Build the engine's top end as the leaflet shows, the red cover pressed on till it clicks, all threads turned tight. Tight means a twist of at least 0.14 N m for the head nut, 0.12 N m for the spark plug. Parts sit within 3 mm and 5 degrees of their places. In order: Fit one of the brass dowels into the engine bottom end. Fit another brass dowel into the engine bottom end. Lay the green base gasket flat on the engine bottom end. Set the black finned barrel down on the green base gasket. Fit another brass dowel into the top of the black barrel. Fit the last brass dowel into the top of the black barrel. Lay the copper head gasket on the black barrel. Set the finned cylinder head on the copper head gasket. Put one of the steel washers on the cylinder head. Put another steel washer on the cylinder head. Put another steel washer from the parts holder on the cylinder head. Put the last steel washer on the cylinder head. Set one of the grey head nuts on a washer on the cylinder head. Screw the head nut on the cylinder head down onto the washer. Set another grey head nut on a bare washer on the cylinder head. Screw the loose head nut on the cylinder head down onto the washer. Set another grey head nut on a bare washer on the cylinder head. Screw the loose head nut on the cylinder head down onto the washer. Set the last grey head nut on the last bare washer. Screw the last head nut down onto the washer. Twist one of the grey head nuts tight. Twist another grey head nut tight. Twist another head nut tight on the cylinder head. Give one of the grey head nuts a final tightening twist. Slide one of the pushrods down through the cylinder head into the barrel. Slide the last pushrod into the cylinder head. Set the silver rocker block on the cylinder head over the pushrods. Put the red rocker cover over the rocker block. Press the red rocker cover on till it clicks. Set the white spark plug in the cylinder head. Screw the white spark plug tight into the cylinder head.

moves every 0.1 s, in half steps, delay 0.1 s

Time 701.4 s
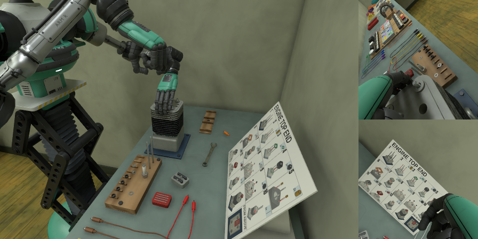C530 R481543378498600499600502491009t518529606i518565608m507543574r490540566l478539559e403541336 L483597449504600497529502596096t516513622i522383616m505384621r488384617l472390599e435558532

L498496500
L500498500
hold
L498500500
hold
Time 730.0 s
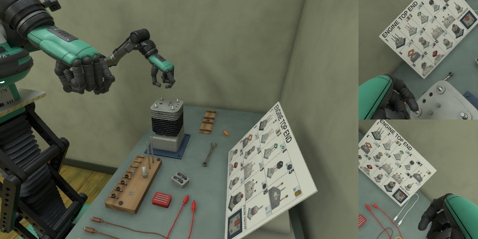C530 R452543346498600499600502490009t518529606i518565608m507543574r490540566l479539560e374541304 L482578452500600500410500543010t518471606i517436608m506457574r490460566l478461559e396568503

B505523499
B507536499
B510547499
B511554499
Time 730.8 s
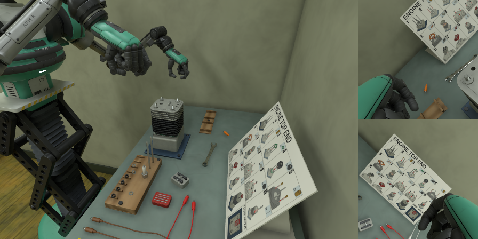C530 R468543377498600499599502490009t518529606i518565608m507543574r490540566l479539560e389541333 L498578483500600500410500544010t518471606i517436608m506457574r490460566l478461559e412568532

B510549499
B508540499
B506529499
B504516500
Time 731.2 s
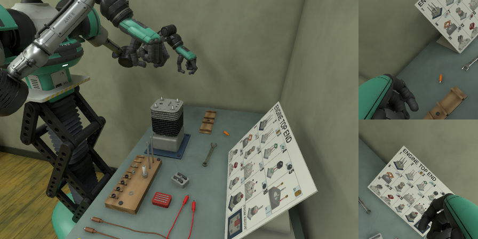C530 R478543396498600498599502489009t518529606i518565608m507543574r490540566l479539560e398541352 L508579501499600499410500544010t518471606i517436608m506457574r490460566l478461559e422568550

hold
hold
hold
hold
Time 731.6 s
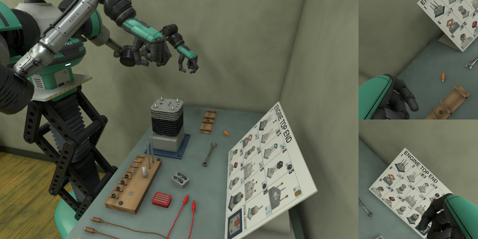C530 R478543396498600499599502489009t518529606i518565608m507543574r490540566l479539560e400541355 L509578502500600500410500544010t518471606i517436608m506457574r490460566l478461559e424568554

hold
hold
hold
hold
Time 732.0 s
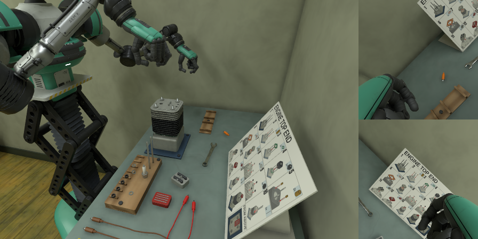C530 R479543397498600498599502489009t518529606i518565608m507543574r490540566l479539560e400541355 L509578503500600499410500544010t518471606i517436608m506457574r490460566l478461559e424568554

hold
R491522493500502500500
R485548490500504500500
R478576484500506500500
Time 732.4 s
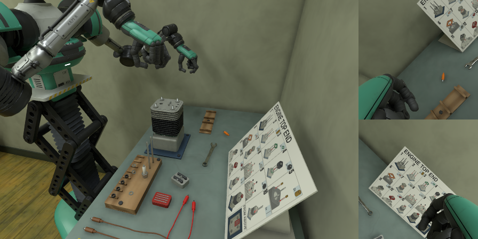C530 R477546396498600499599502488009t518529606i518565608m507543574r490540566l479539560e399542355 L509578502500600500410500544010t518471606i517436608m506457574r490460566l478461559e424568554

R472590479500508500500
R465598476500510500500
R459600478500512498500
R458600483500512498500
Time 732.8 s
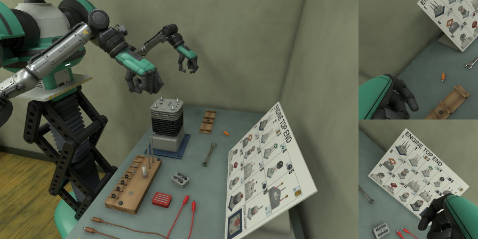C530 R471565392498600499598502482009t518529606i518565608m507543574r490540566l479539560e387549351 L509578502500600500410500544010t518471606i517436608m506457574r490460566l478461559e424568554

R456598485500514500500
R456598489500514500500
R459600492500512500500e440512488
R462602498500510500500e449512496
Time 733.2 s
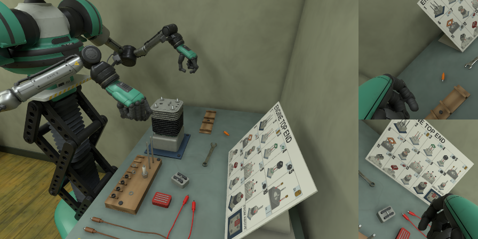C530 R462586389499600499596501473009t518529606i518565608m507543574r490540566l479539560e373555347 L509578502500600499410500544010t518471606i517436608m506457574r490460566l478461559e424568554

R464604506500508500500e458518503
R467604514500506500500e467524510
R470604517500504500500e473528513
R472602523500504500500
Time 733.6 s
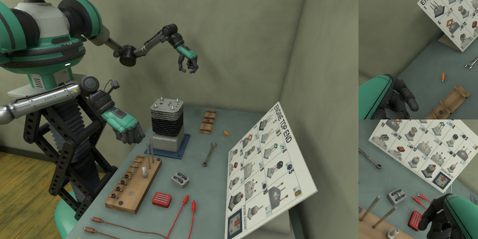C530 R455607390499600499595501468009t518529606i518565608m507543574r490540566l479539560e364558348 L509578502500600500410500544010t518471606i517436608m506457574r490460566l478461559e424568554

R475600527
R479590524
R480578520
R484558516500502500500
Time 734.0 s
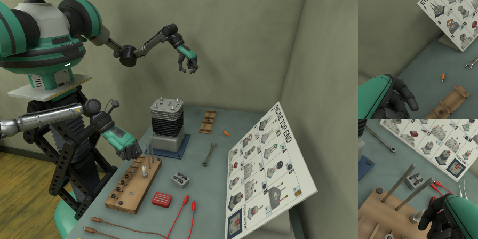C530 R450627395498600499594501467009t518529606i518565608m507543574r490540566l479539560e360565352 L509578502500600500410500544010t518471606i517436608m506457574r490460566l478461559e424568554

R489540511
R494520505
R498508502
hold
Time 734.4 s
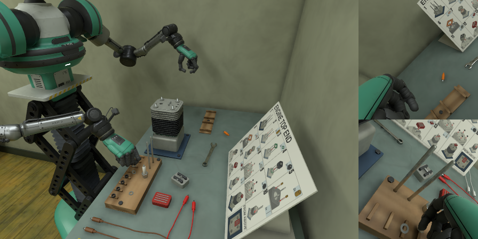C530 R448635397499600499594501466009t518529606i518565608m507543574r490540566l479539560e358569355 L509578502500600500410500544010t518471606i517436608m506457574r490460566l478461559e424568554

hold
R513506509500500498500
R524514515
R522522516500500498500
